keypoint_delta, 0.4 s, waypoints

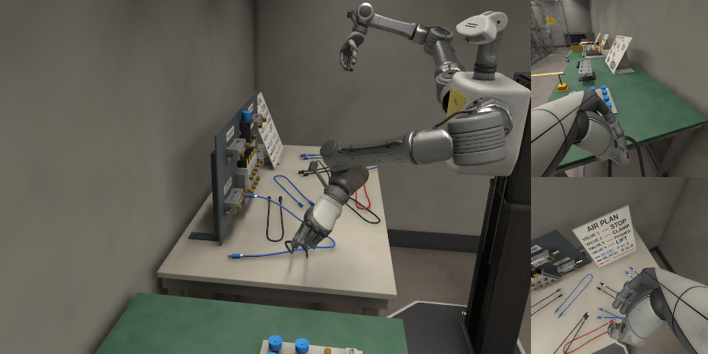R 358 294 2020, 0 66 -75, -51 64 57, 24, tips 15 30 134, 25 71 135, 6 70 135, -11 71 131. L 71 592 1024, -55 83 9, 17 0 99, 0, tips 18 -40 123, 20 -58 124, 7 -49 68, -11 -47 60. Base. Camera 759, 0 37 93, 100 0 0

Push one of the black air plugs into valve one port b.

R499500501503497498498503503t500499499i500500500m500501500 L510460490501500504499500496t501490496i502510495m500500500r500501501 B500501500
